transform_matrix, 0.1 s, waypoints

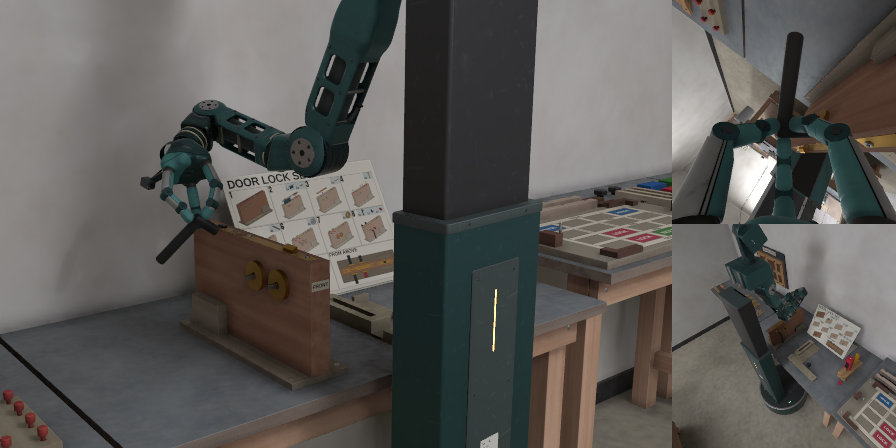R 325 207 256, -65 27 -71, -16 -96 -21, 15, tips 0 -15 150, 14 8 152, -14 8 150. Base. Camera -925 1018 592, 72 -66 -23, -68 -74 0
matrix: 0.745 -0.164 -0.646 0.325 0.020 -0.963 0.267 0.207 -0.667 -0.212 -0.715 0.256; gripper: 0.015; thumb: 0.000 -0.015 0.150; index: 0.014 0.008 0.152; middle: -0.014 0.008 0.150
base: 0.000 0.000 0.000

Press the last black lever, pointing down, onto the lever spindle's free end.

matrix: 0.618 -0.057 -0.784 0.300 0.130 -0.976 0.173 0.233 -0.775 -0.208 -0.596 0.220; gripper: 0.018; thumb: 0.001 0.007 0.136; index: -0.021 -0.010 0.122; middle: 0.018 -0.006 0.126
